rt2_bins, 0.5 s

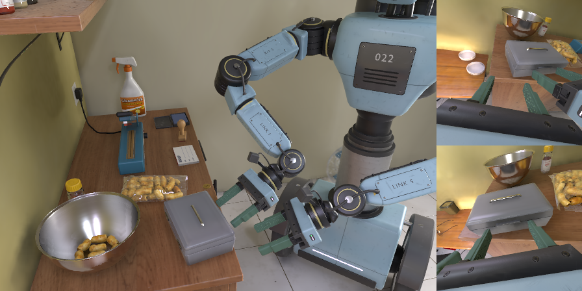R 542 -232 44, 75 -47 -46, -53 -85 1, 77. L 589 -111 54, 51 -71 -48, -82 -58 -1, 61. Camera 1113 117 613, -73 -48 -49, -55 84 -1

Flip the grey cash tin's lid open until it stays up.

0 106 100 118 128 128 147 36 127 93 112 128 128 121 113
